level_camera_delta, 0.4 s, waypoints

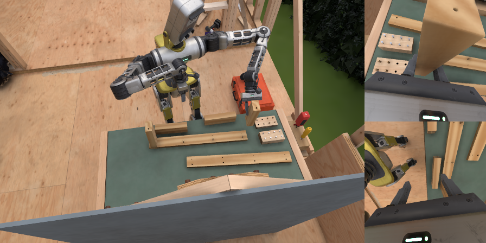R -47 1014 798, 0 100 0, 30 0 -96, 78. L 357 1149 751, 6 69 -72, -100 3 -5, 38. Base. Camera 1317, -3 85 52, 100 4 0

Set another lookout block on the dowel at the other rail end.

R500500500 L489505480489497503484 B500500500
